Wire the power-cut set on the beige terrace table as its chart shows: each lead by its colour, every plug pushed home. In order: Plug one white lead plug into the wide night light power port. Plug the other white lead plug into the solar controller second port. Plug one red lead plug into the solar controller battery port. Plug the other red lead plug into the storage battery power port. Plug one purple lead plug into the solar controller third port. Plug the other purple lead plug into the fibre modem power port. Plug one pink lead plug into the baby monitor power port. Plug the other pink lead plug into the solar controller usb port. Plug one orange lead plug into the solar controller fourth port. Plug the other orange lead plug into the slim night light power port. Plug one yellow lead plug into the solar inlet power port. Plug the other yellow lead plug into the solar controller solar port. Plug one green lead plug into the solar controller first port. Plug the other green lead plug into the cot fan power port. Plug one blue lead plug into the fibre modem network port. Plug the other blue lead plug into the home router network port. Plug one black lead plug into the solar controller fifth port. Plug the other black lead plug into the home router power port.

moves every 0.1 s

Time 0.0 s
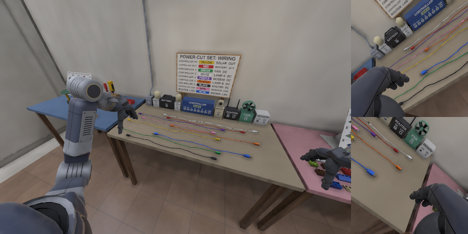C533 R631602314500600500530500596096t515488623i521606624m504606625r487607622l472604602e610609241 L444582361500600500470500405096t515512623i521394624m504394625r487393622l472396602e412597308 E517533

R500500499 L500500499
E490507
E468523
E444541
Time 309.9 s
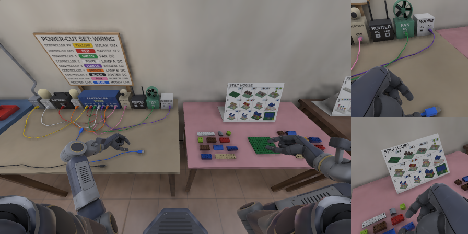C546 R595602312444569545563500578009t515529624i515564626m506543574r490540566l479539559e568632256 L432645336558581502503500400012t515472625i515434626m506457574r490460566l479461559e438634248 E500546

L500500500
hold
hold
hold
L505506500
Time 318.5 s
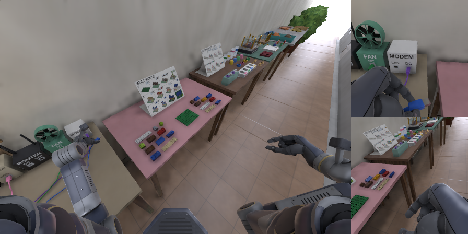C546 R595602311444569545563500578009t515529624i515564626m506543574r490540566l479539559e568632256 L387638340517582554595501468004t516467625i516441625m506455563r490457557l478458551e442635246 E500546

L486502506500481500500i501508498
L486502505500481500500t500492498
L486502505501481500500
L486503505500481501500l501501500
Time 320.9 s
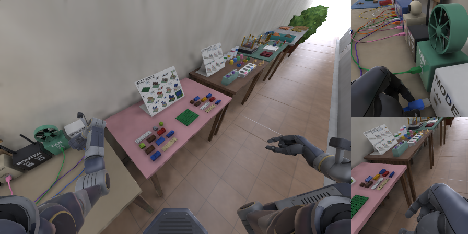C546 R595602311444569545563500578009t515529624i515564626m506543574r490540566l479539559e568632255 L353656348455582535564502577004t516467625i516440626m506455563r490457557l478459551e425621280 E500546

L497500502499502498500
L495500504499504497500
L495499504
L496499503
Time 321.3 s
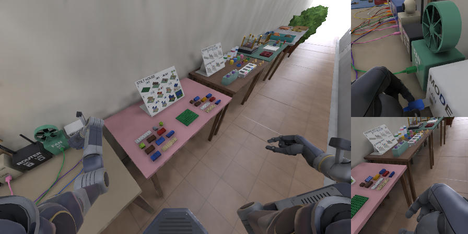C546 R595602311444569545563500578009t515529624i515564626m506543574r490540566l479539559e568632255 L351656350459584536567501574004t516467625i516440626m506455563r490457557l478459551e424620281 E500546

L496499503500500499500
L497500502
L498499501500500500500
L499499500
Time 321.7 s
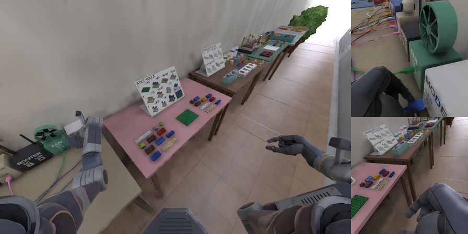C546 R595602311444569545563500578009t515529624i515564626m506543574r490540566l479539559e568632256 L350656351459584536567501574004t515467625i516440626m506455563r490457557l478459551e423618283 E500546

hold
hold
L498500501500498500500t502489497i502512496
L497500502500496500500t503485495i503516494
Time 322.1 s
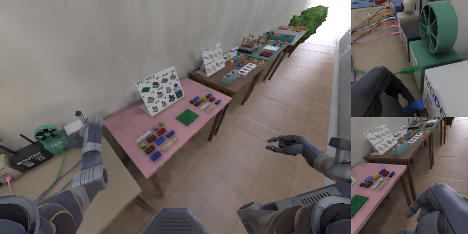C546 R595602311444569545563500578009t515529624i515564626m506543574r490540566l479539559e568632256 L350656352458584535565501576004t515466624i516440626m506455563r490457557l478459551e422618284 E500546

L496500504500495500500t503482494i503518493
L495500505500495500500t504480493i504520492r499500499l500499500
L496500505501495500500t504478491i504523490m500500499
L496500506501495500500t506476490i504525489
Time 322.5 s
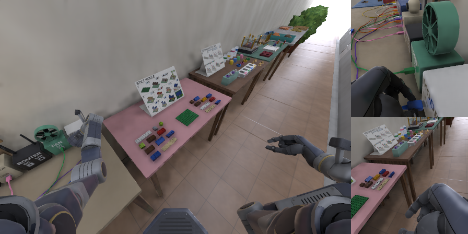C546 R595602312444569545563500578009t515529624i515564626m506543574r490540566l479539559e568632256 L348656353456584531559501581002t513465624i518440626m506455563r490457556l478458551e421613288 E500546

L495500507500496500500t507475490i503527487
L495500507500497501500t508477491i503528487
L496500506i503527488
hold
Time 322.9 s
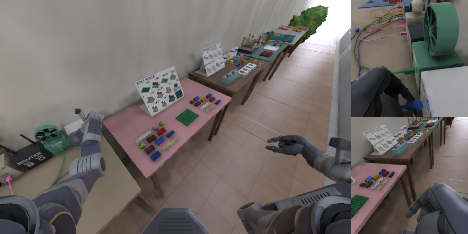C546 R595602312444569545563500578009t515529624i515564626m506543574r490540566l479539559e568632256 L348656354454584529556502583002t512464623i516440626m506455562r489457556l478458551e420610292 E500546

L496501504501500500500t511477491i505527488
L497500503i504528487
hold
hold
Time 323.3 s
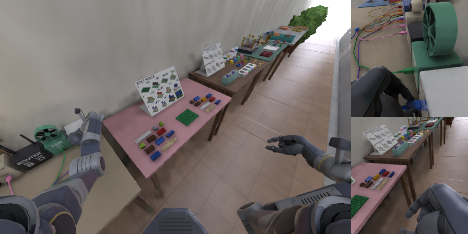C546 R595602311444569545563500578009t515529624i515564626m506543574r490540566l479539559e568632256 L348656354454584529556501583002t513464623i516440626m507455562r489457556l478458551e420609292 E500546

L498501500501504500500t510476490i505527488
L499501498501508500500
L499501496500510500500
L500501495500509500500
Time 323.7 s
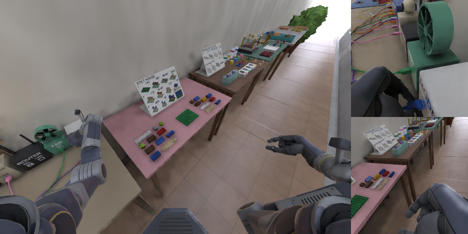C546 R595602311444569545563500578009t515529624i515564626m506543574r490540566l479539559e568632256 L348656353458584534565501576002t515465624i516441625m507455562r489457556l478458551e421614287 E500546

L500500496500505500500
L500500497500502500500
L500500498
hold
Lt504480493i503520492
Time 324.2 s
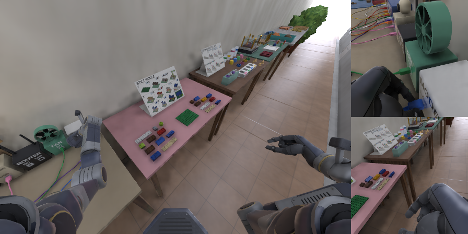C546 R595602311444569545563500578009t515529624i515564626m506543574r490540566l479539559e568632255 L348656353459584536567501574003t517466624i516441625m507455562r489457556l478458551e421617284 E500546

Lt502493498i501507498
Lt500501500i500499500
Lt500502500i500498500
Lt501502500i500496500
Lt500503500i500496500
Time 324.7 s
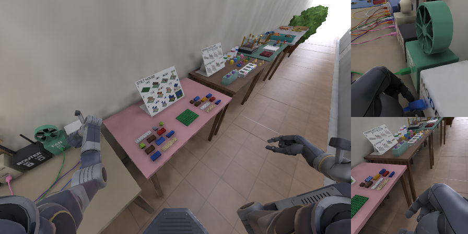C546 R595602311444569545563500578009t515529624i515564626m506543574r490540566l479539559e568632255 L348656353459584536567501574008t517469625i516438626m507455562r489457556l478458551e421617284 E500546

Lt499504500i499496500m500501505r500502503l500502503
Lt498503500m500501504r501503504l500501503
Lt498501500m500501508r500501505l500501504
Lm500500505r500501503
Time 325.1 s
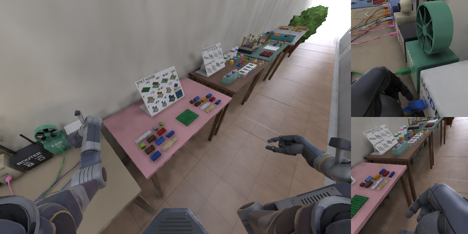C546 R595602311444569545563500578009t515529624i515564626m506543574r490540566l479539559e568632255 L348656353459584535567501574012t515472625i515434626m507456568r490459560l478459555e422617284 E500546

L501497498m500500503l501502504
L503489491m500500502r500500502
L506480482m500500502r500500502l501501503
L508477468r500500502
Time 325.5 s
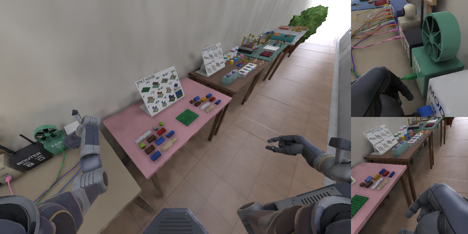C546 R595602311444569545563500578009t515529624i515564626m506543574r490540566l479539559e568632255 L350650347459584536567501574012t515472625i515434626m507457571r490460563l478461558e423619281 E500546

L508478456m500500502r500500502
L506481448m500500502r500500502l500500501
L506485446500501501500r500500502
L505489445
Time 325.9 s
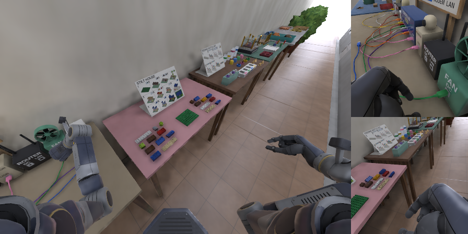C546 R595602311444569545563500578009t515529624i515564626m506543574r490540566l479539559e568632256 L353643328459584536568501574011t515472625i515435626m507457573r490460565l478461559e429629266 E500546

L504491444500501500500m499500501
L504493444500502500500
L504494444
L503495444501501500500
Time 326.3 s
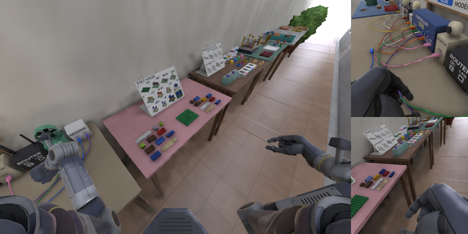C546 R595602311444569545563500578009t515529624i515564626m506543574r490540566l479539559e568632256 L354640301460584538570501572011t515472625i515435626m506457574r490460566l478461560e439634251 E500546

L502496444501502500500
L503497444
L503498444500501501500
L503498444500502501500
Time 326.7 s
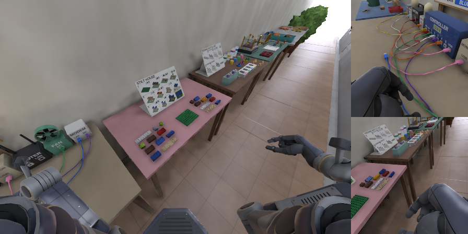C546 R595602311444569545563500578009t515529624i515564626m506543574r490540566l479539559e568632256 L356639277461583540572501570011t515472625i515435626m506457574r490460566l478461560e451635239 E500546

L502499444
L502500444500501500500
L502501444500502500500e525495499
L502501444e520496505
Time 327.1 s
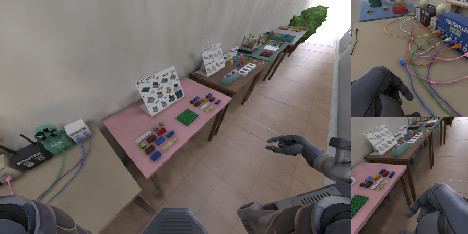C546 R595602311444569545563500578009t515529624i515564626m506543574r490540566l479539559e568632256 L356638252462583541574500568011t515472625i515435626m506457574r490460566l478461560e463633235 E500546

L502501444500501501500
L502502445501502501500
L502503444501502500500
L501503444500502500500
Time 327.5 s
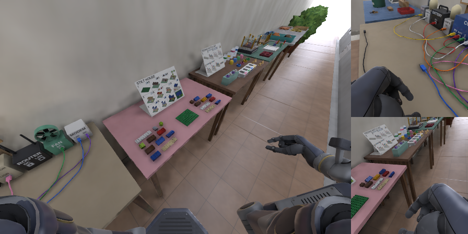C546 R595602311444569545563500578009t515529624i515564626m506543574r490540566l479539559e568632256 L357639228463582543575500566011t515472625i515435626m506457574r490460566l478461560e466632239 E500546

L501504445500502500500
L501506446500502500500
L501506447500502500500
L501506454500502500500
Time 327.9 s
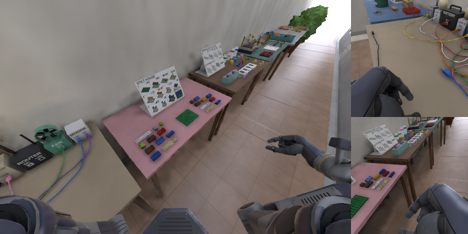C546 R595602311444569545563500578009t515529624i515564626m506543574r490540566l479539559e568632256 L358641205463582544577500564011t515472625i515435626m506457574r490460566l478461560e449635246 E500546

L501507464500502500500
L501508474
L500508482
L500506490
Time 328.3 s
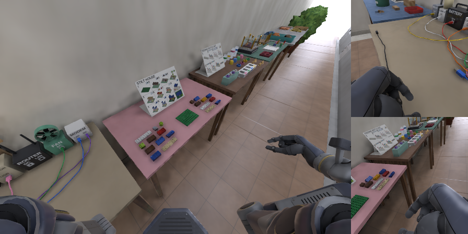C546 R595602312444569545563500578009t515529624i515564626m506543574r490540566l479539559e568632256 L358645195464582545578500562011t515472625i515435626m506457574r490460566l478461560e435634247 E500546

hold
hold
hold
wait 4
B499501504
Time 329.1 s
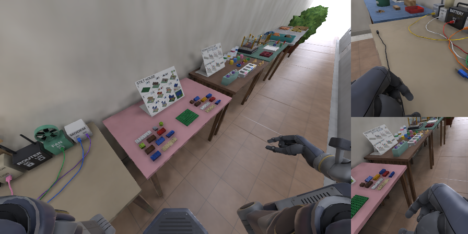C546 R595602311444569545563500578009t515529624i515564626m506543574r490540566l479539559e568632256 L358645194464582545578500563011t515472625i515435626m506457574r490460566l478461560e435634247 E500546

B497504517
L500501500 B494507535
B491510551
B490512559
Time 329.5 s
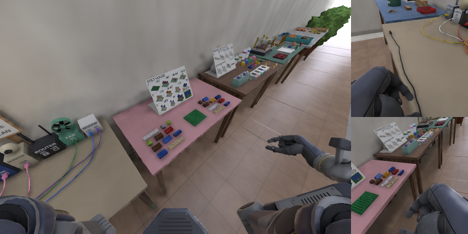C546 R595602311444569545563500578009t515529624i515564626m506543574r490540566l479539559e568632255 L358645194464582545578500563011t515472625i515435626m506457574r490460566l478461560e435634246 E500546

B490512559
B491511553
B493508540
B496504523
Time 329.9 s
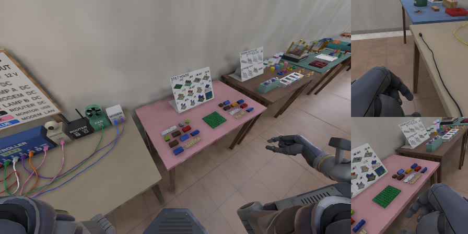C546 R595602312444569545563500578009t515529624i515564626m506543574r490540566l479539559e568632256 L358645194464582545578500562011t515472625i515435626m506457574r490460566l478461560e435634247 E500546

hold
hold
hold
hold
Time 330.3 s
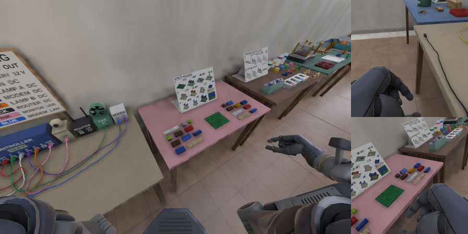C546 R595602311444569545563500578009t515529624i515564626m506543574r490540566l479539559e568632256 L358645194464582545578500563011t515472625i515435626m506457574r490460566l478461560e435634247 E500546

hold
hold
hold
L504496511500503500500
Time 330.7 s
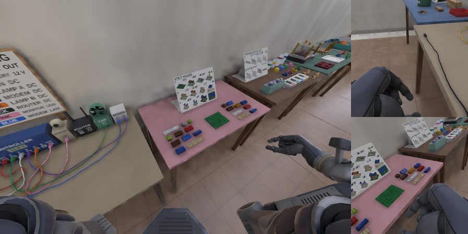C546 R595602311444569545563500578009t515529624i515564626m506543574r490540566l479539559e568632256 L358645194464582545578500563011t515472625i515435626m506457574r490460566l478461560e435634247 E500546

L509491524501506500500
L514487534501508501500
L516485541501511501500
L517483545502513501500
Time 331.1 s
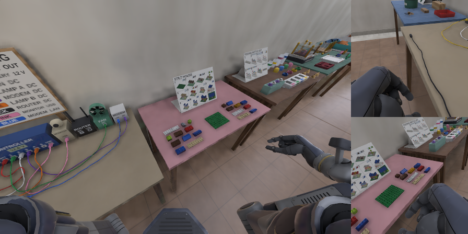C546 R595602311444569545563500578009t515529624i515564626m506543574r490540566l479539559e568632256 L363640208469581549585500553011t515472625i515435626m506457574r490460566l478461560e448635246 E500546

L517483547502514501500
L517483547502515501500
L517483546502516500500
L517483546503516500500
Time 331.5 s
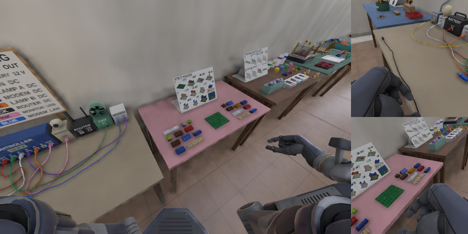C546 R595602311444569545563500578009t515529624i515564626m506543574r490540566l479539559e568632256 L372632229480580557594500533011t515472625i515435626m506457574r490460566l478461560e461633244 E500546

L517483546503517500500
L517483547503517500500
L516483547503518501500
L516483546503518500500
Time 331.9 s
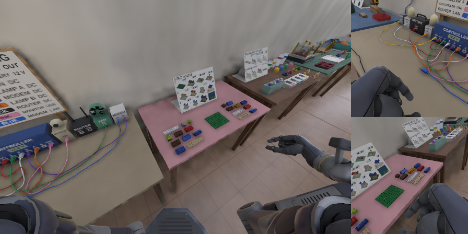C546 R595602311444569545563500578009t515529624i515564626m506543574r490540566l479539559e568632256 L380625250495578563600500508011t515472625i515435626m506457574r490460566l478461560e466632241 E500546

L516483546502518500500
L516483546502519500500
L515484545503519499500
L515484544503518499500
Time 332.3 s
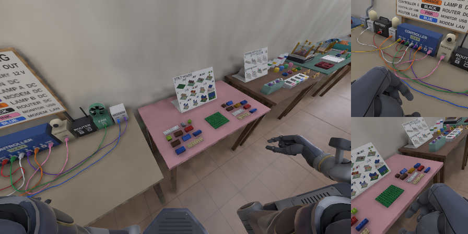C546 R595602311444569545563500578009t515529624i515564626m506543574r490540566l479539559e568632256 L388617270513576564598500480011t515472625i515435626m506457574r490460566l478461560e460634240 E500546

L515484544503518499500
L514484543502519499500
L514485542502519499500
L513485540503518499500
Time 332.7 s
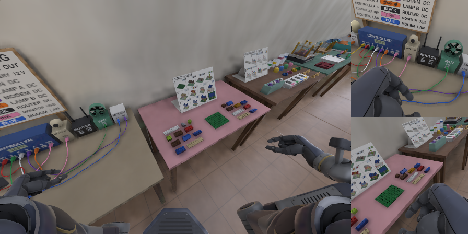C546 R595602311444569545563500578009t515529624i515564626m506543574r490540566l479539559e568632256 L395610289532574560589499454011t515472625i515435626m506457574r490460566l478461560e448635245 E500546

L513486539503518499500
L512486537502518499500
L511488533502517499500
L509490526502515499500
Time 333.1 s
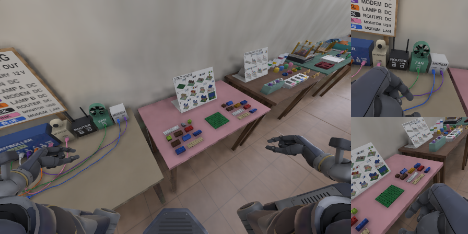C546 R595602311444569545563500578009t515529624i515564626m506543574r490540566l479539559e568632256 L401604305548571551573500432011t515472625i515435626m506457574r490460566l478461560e436633253 E500546

L507492520501512499500e484495510
L505494514501509499500e488496506
L503497509501506499500e493498505
hold
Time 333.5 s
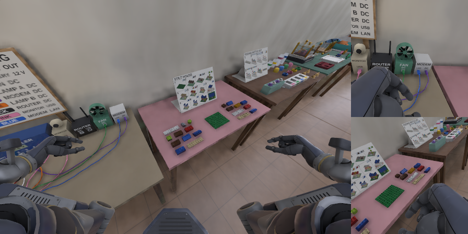C546 R595602311444569545563500578009t515529624i515564626m506543574r490540566l479539559e568632256 L404602312556570544562500422011t515472625i515435626m506457574r490460566l478461560e431632257 E500546

L500499501
hold
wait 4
L500500498
hold
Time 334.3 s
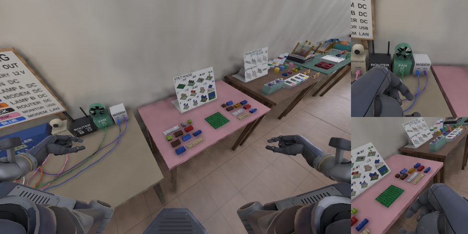C546 R595602311444569545563500578009t515529624i515564626m506543574r490540566l479539559e568632256 L404602312557570544562500421011t515472625i515435626m506457574r490460566l478461560e431631258 E500546

hold
hold
B500502502
B500508508
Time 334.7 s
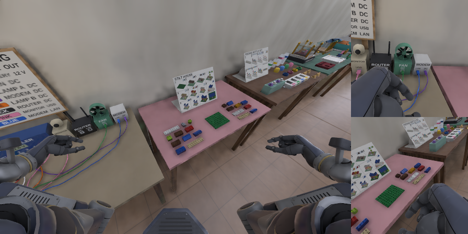C546 R595602311444569545563500578009t515529624i515564626m506543574r490540566l479539559e568632255 L404602312556570544562500421011t515472625i515435626m506457574r490460566l478461560e431632258 E500546

B500517516
B500526524
B500534532
B499541540
